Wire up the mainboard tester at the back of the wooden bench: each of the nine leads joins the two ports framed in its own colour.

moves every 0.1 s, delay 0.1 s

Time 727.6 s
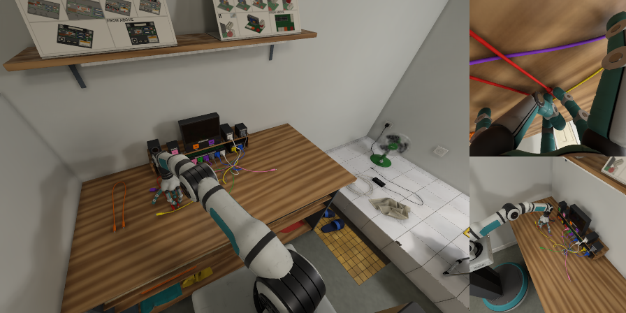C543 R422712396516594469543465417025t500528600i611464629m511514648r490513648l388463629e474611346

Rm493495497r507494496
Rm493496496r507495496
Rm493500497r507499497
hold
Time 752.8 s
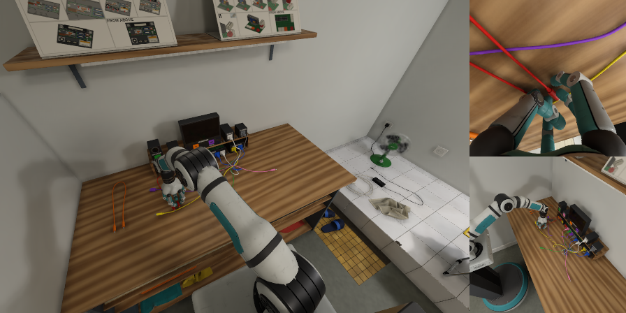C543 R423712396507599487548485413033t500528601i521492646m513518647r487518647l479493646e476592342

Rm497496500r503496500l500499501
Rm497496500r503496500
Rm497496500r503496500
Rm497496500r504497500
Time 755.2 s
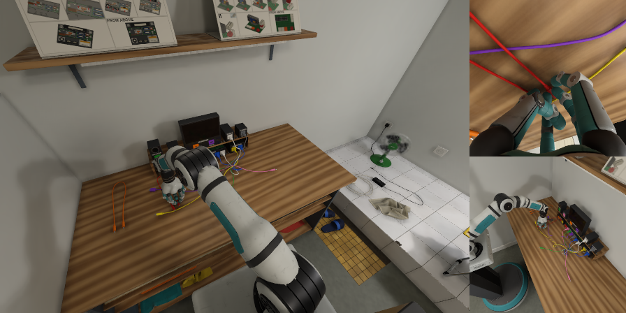C543 R423711396507599487548485413022t500528601i521493646m510511648r490510648l478493647e476591342

R501492500
R501490500
R501488500
R501487499
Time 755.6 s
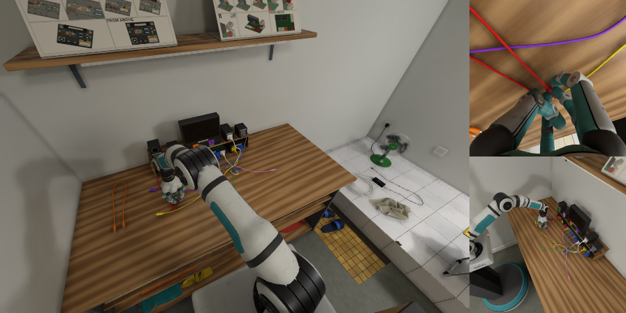C543 R423708396507599487548485413022t500528601i521493646m510511648r490510648l478493647e476589341

R501490499
hold
hold
hold
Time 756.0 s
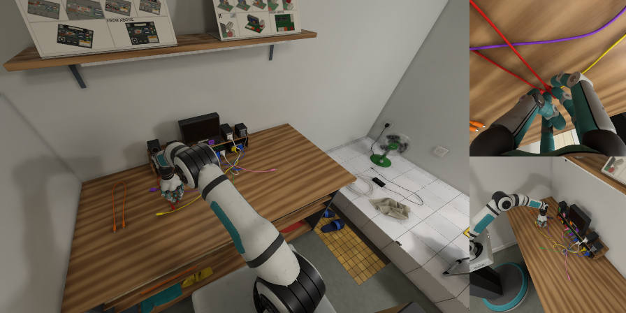C543 R423705396507599487548485413022t500528601i521493646m510511648r490510648l478493647e477587341

R502497500501505500500
R502495501502510500500
R503493503502514500500
R503492504503517499500
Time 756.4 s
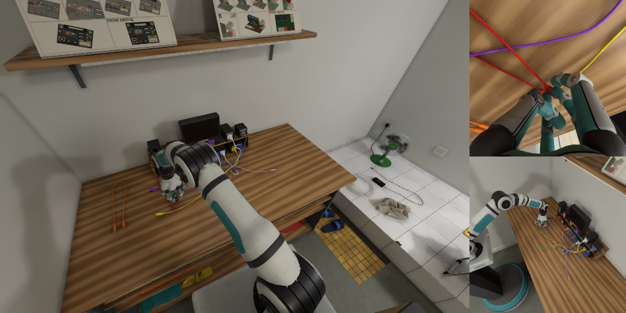C543 R423704396506599488539487409022t500528601i521493646m510510648r490510648l478493647e477586341

R504492506503518499500
R504493506503518500500
R505493507503518500500
R504493507503518500500
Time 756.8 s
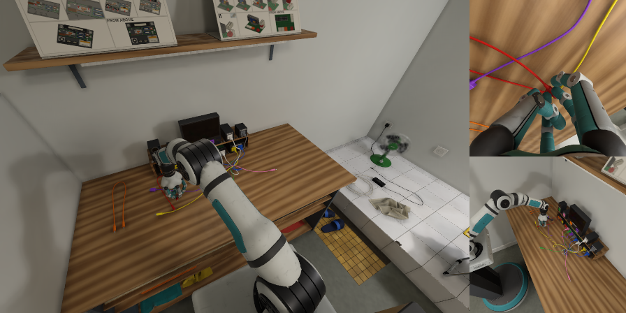C543 R424701399504600491513491401022t500528601i521493646m510510648r490510648l478493647e479583341

R504493508503519500500
R505493509503519500500
R506493509503518501500
R506493509503518501500
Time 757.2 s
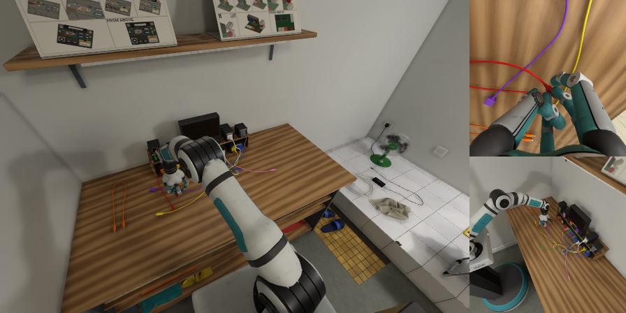C543 R426699403502600495485495401022t500528601i521493646m510510648r490510648l478493647e481582341

R505494509502518501500
R504494510502518501500
R505494510503518501500
R506494510503518501500
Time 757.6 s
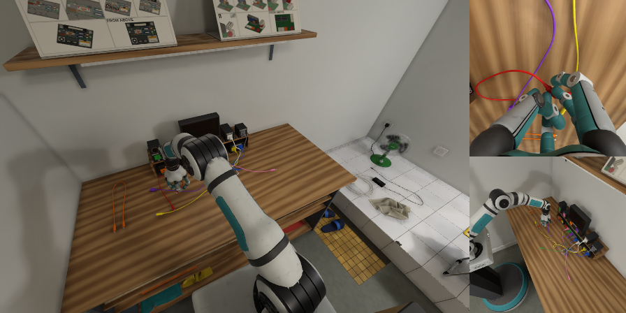C543 R427697407500600497462498407022t500528601i521493646m510510648r490510648l478493647e483580341

R506494510502518501500
R505493510502518502500
R505494510502519502500
R505494510502519502500
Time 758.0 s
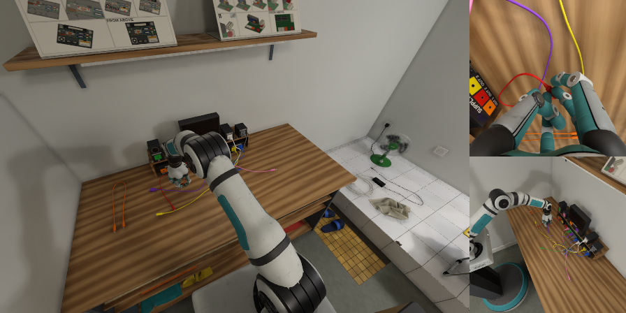C543 R429694412497600502436500423022t500528601i521493646m510510648r490510648l478493647e484579342

R505494510502518502500
R505494510502518502500
R506495511502518502500
R505495511502518502500
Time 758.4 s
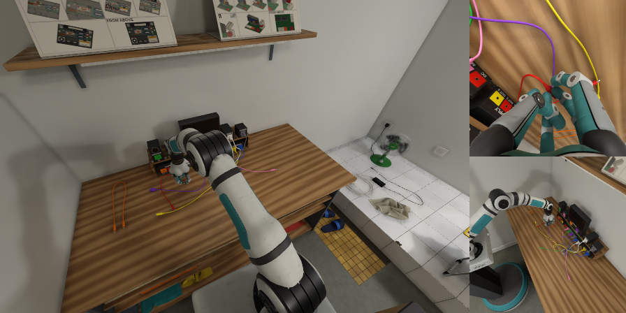C543 R431692417496600505417499444022t500528601i521493646m510510648r490510648l478493647e486578343

R505494510502518503500
R505494510502518503500
R506495511502518503500
R505495511502518503500
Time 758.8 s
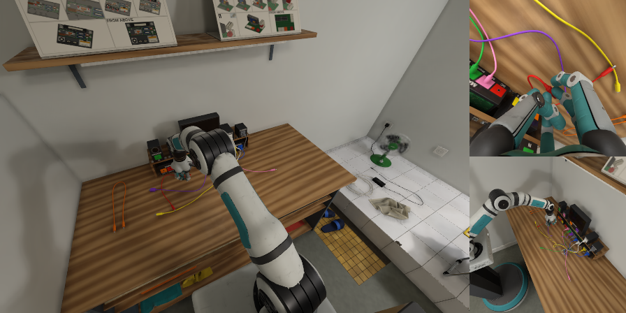C543 R432690421494599509406498465022t500528601i521493646m510510648r490510648l478493647e488577343

R505495511502518503500
R505495511501518504500
R505495511501518504500
R505495511502518504500
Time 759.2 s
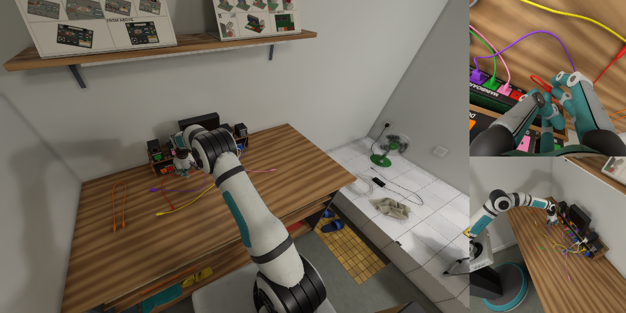C543 R434689427492599513400493495022t500528601i521493646m510510648r490510648l478493647e489577344

R505495511502518504500
R505495511501518504500
R504495511501518504500
R504496511501518505500
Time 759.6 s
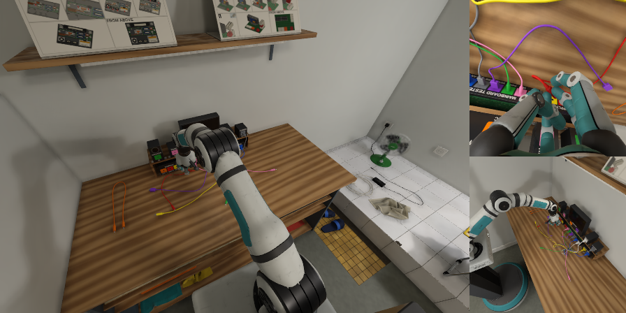C543 R435687432491598518403487522022t500528601i521493646m510510648r490510648l478493647e490577345

R504496511501518505500
R505496511501518505500
R504496511501518505500
R504497511501517505500
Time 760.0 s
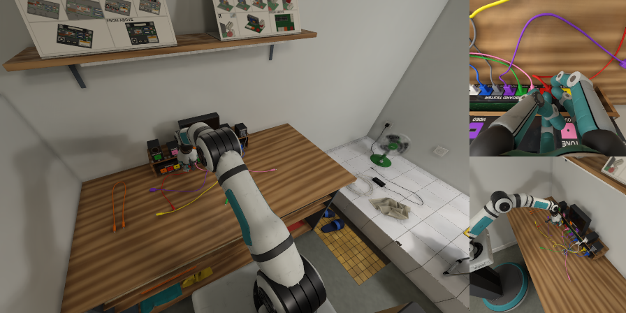C543 R436686437489597521412481544022t500528601i521493646m510510648r490510648l478493647e491578346

R503497511501517506500
R503497511501518506500
R503497511501518506500
R502498511501517506500
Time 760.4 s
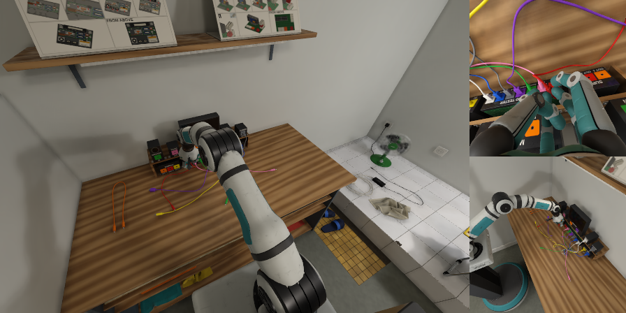C543 R437685443487596526431473567022t500528601i521493646m510510648r490510648l478493647e492579348

R502499511501517506500
R501500510500517506500
R500500508500514505500
R500499505501509504500
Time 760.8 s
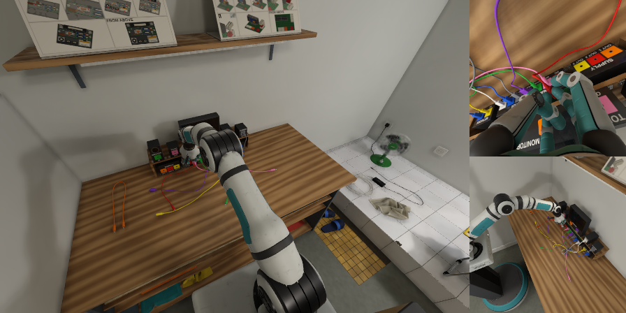C543 R437685447486595529450468581022t500528601i521493646m510510648r490510648l478493647e492581349

R501499502501504502500
R502499500500501501500
hold
hold
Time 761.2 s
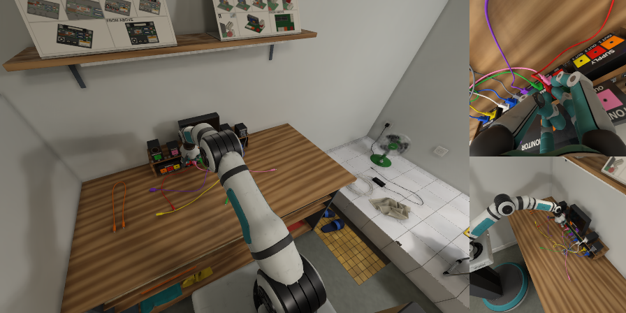C543 R437685449485594531459466584022t500528601i521493646m510510648r490510648l478493647e492582349

hold
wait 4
R499511500498501499500
R496524500496501499500
R494532501496500499500
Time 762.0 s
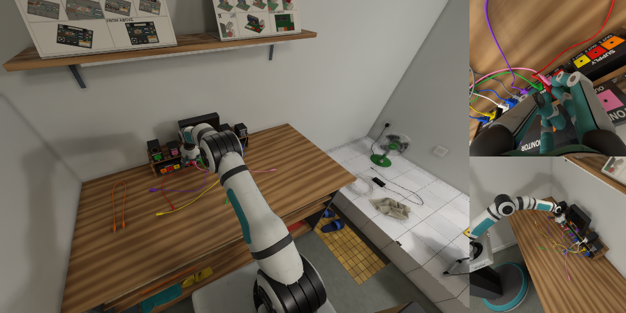C543 R437687449486594530459467585022t500528601i521493646m510510648r490510648l478493647e492584350

R494530502497500499500
R495527503497500499500
R495523504498500499500
R495517506
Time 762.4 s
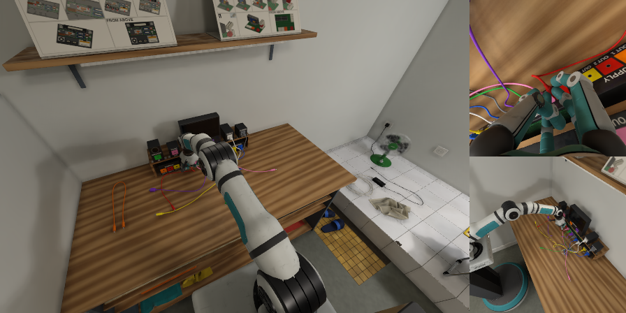C543 R434700449488596524458473587022t500528601i521493646m510510648r490510648l478493647e489598354

R496512506500500500500
R498505505
R499501503
R500498503
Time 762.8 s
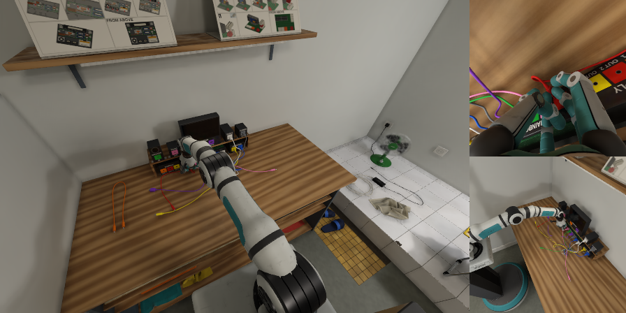C543 R432707452489597523458474587022t500528601i521493646m510510648r490510648l478493647e488608356

R500498502
hold
R501499500
hold
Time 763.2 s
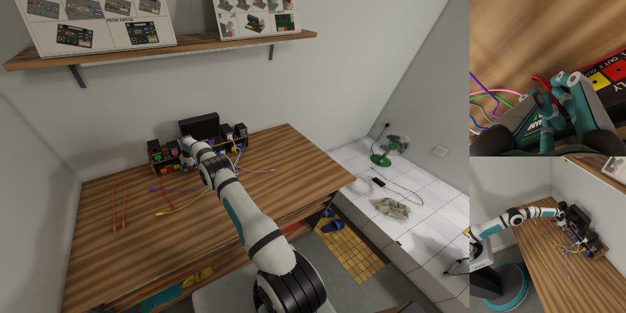C543 R431707453489597523458474587022t500528601i521493646m510510648r490510648l478492647e487610356

hold
hold
R501498500
R501498501
R501498501
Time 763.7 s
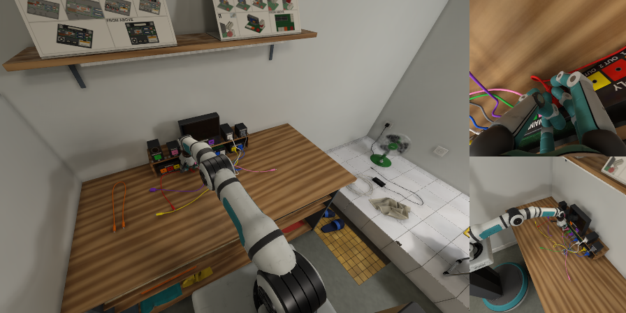C543 R431706453489597524458474587022t500528601i521493646m510510648r490510648l478492647e487611356

R501498501
hold
R501499501
R500499501
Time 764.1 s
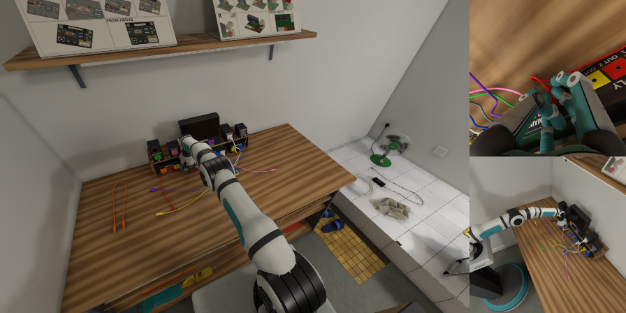C543 R431706454489597523458474587022t500528601i521493646m510510648r490510647l479492647e487612356

hold
hold
R501498500
hold
hold
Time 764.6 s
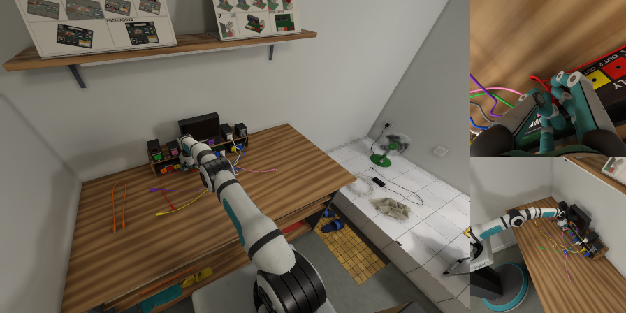C543 R431706454489597523458474587021t500528601i521493646m510509647r490510647l479492647e487613356

R501498499
R502498498
hold
R502500499
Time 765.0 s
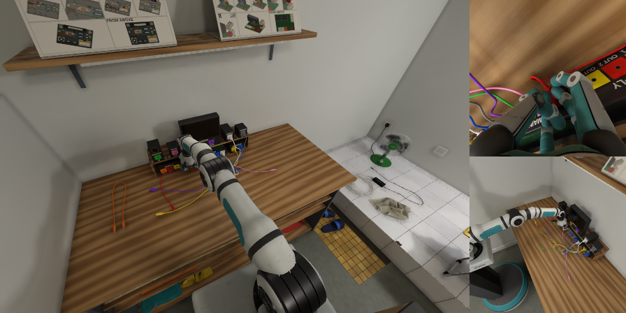C543 R431706454489597524458474587021t500528601i521493646m510509647r490510647l479492647e487613356

hold
hold
R501499500
R501499501
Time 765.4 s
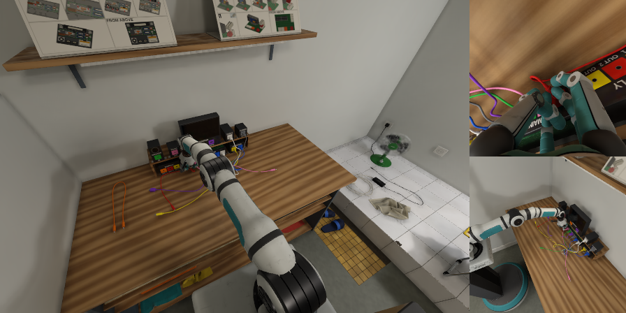C543 R431706454489597524458474587021t500528601i521493646m510509647r490510647l479492647e487613356

hold
R501498500
hold
hold
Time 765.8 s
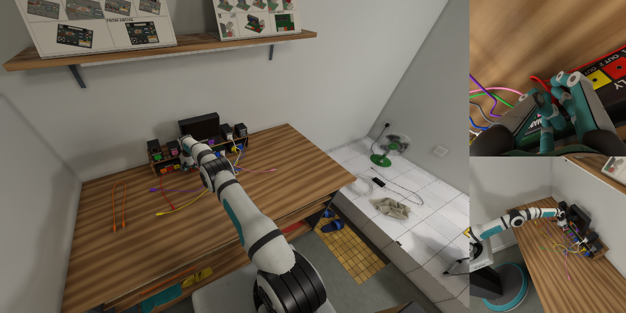C543 R431707455489597523458474587021t500528601i521493646m510509647r490510647l479492647e487614356

R501498499
R501498498
hold
R502498497
